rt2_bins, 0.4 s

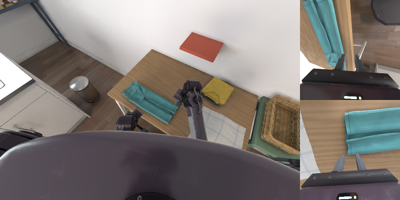R 444 -157 87, 3 6 -100, 47 88 7, 34. L 325 112 101, 47 -2 -88, -71 59 -39, 30. Base. Camera 117 7 727, 47 5 -88, 10 -99 0

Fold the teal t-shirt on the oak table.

0 128 128 128 128 128 128 176 140 32 131 147 124 20 184 128 128 128
